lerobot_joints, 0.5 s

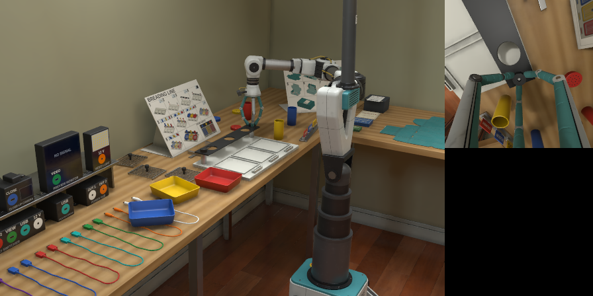R joints 91 55 -83 91 -92 95 -90, 552 -271 937, 0 0 -100, 58 -81 0, 24, tips 0 -17 198, 17 9 199, -17 10 199. Torso joints 323. Base. Camera -685 2014 1794, 49 -80 -35, -85 -53 0
{"j1.pos": 90.6, "j2.pos": 55.5, "j3.pos": -83.2, "j4.pos": 91.4, "j5.pos": -91.7, "j6.pos": 94.7, "j7.pos": -90.0, "grip.pos": 14, "thumb_x.pos": 0.0, "thumb_y.pos": -17.3, "thumb_z.pos": 198.0, "index_x.pos": 16.6, "index_y.pos": 9.3, "index_z.pos": 199.0, "middle_x.pos": -16.7, "middle_y.pos": 10.0, "middle_z.pos": 198.8, "t1.pos": 322.6, "forward.pos": 0.0, "left.pos": 0.0, "turn_left.pos": 0.0}

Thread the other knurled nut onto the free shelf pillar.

{"j1.pos": 92.3, "j2.pos": 55.6, "j3.pos": -81.8, "j4.pos": 91.6, "j5.pos": -89.6, "j6.pos": 96.9, "j7.pos": -89.3, "grip.pos": 5, "thumb_x.pos": 0.0, "thumb_y.pos": 5.3, "thumb_z.pos": 189.9, "index_x.pos": -18.4, "index_y.pos": -6.8, "index_z.pos": 183.0, "middle_x.pos": 16.7, "middle_y.pos": -7.1, "middle_z.pos": 183.4, "t1.pos": 322.5, "forward.pos": 0.0, "left.pos": -0.2, "turn_left.pos": 0.0}
